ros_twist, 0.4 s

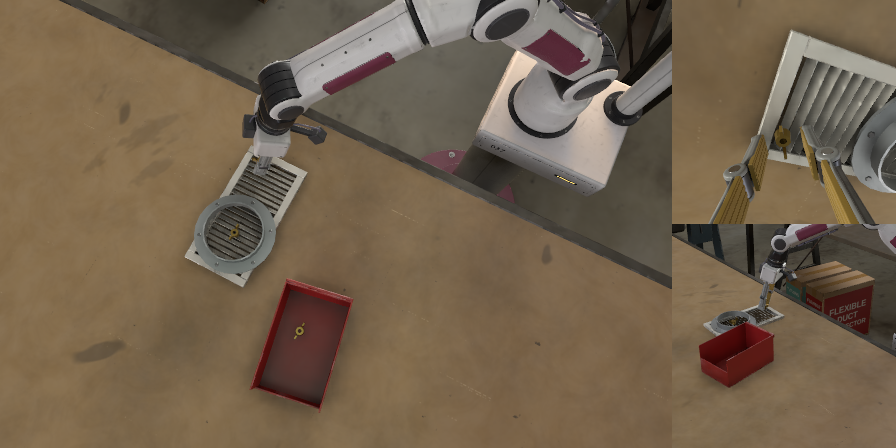R 465 -508 35, 13 -24 -96, 87 50 0, 38. Camera 751 -194 985, -23 -11 -97, -45 89 1

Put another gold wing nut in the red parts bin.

twist: {linear: {x: 0.001, y: 0.000, z: -0.003}, angular: {x: -0.01, y: -0.03, z: 0.00}}
gripper: {position: 0.000}
